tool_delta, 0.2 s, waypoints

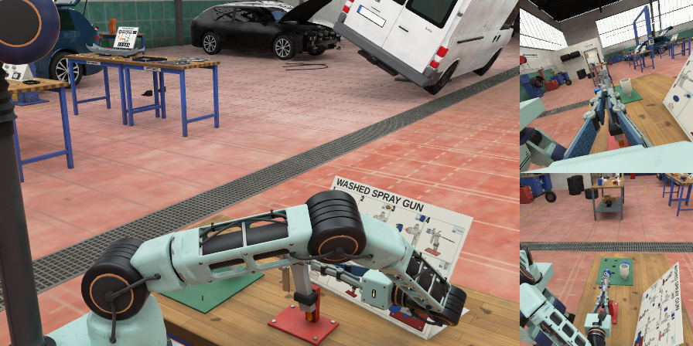R 135 568 1092, -79 0 61, 61 1 79, 8. Base. Camera 743, 0 31 95, 100 0 0

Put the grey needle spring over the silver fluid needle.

R500500504500500499492 B500500500
